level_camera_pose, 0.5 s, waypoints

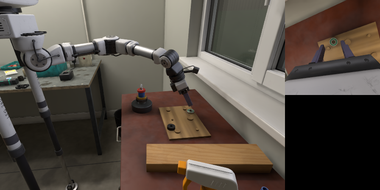R 208 373 706, 44 90 -2, -3 -1 -100, 52. Base. Camera 450, -1 43 90, 100 3 0
R552593427544590498497499400052 B500500500

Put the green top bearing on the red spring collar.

R556598426545589498497499400052
